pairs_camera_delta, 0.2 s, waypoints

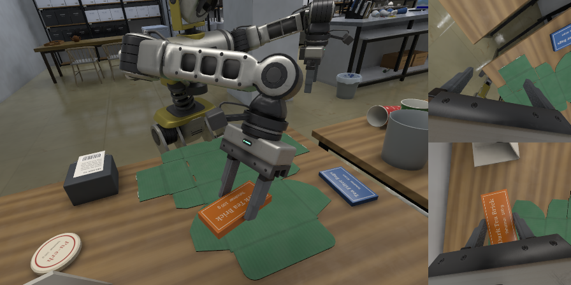R 40 100 390, -27 93 26, -60 -37 71, 55. L 322 -198 766, 7 85 52, -46 49 -74, 110. Base. Camera 448, -8 -86 -51

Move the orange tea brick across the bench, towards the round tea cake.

R: position x=+0 y=-1 z=+0 rotation rx=-0.1 ry=+0.0 rz=+0.1 grip=-8 | L: position x=+0 y=-1 z=+1 rotation rx=-0.1 ry=+0.0 rz=+0.0 | base forward=+3 left=+0 turn_left=-6.4
